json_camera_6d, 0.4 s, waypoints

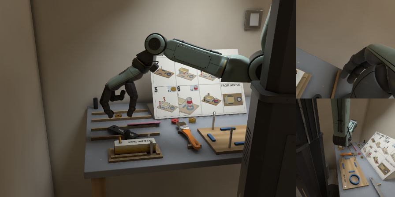R -97 47 958, -1 95 30, -100 -1 -2, 44, tips 19 24 149, 31 88 150, 8 88 150, -13 48 79. Base. Camera 472, 1 -94 -33
{"arm": {"position": [-0.097, 0.047, 0.958], "rotation": [0.016, 0.301, -0.953, -1.000, -0.007, -0.020], "gripper": 0.044, "thumb": [0.019, 0.024, 0.149], "index": [0.031, 0.088, 0.150], "middle": [0.008, 0.088, 0.150], "ring": [-0.013, 0.048, 0.079]}, "base": [0.000, 0.000, 0.000]}

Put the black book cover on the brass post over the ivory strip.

{"arm": {"position": [-0.112, 0.038, 0.989], "rotation": [0.460, 0.272, -0.845, -0.888, 0.145, -0.437], "gripper": 0.044, "thumb": [0.019, 0.024, 0.149], "index": [0.031, 0.088, 0.150], "middle": [0.008, 0.087, 0.150], "ring": [-0.013, 0.048, 0.079]}, "base": [0.000, 0.000, 0.000]}
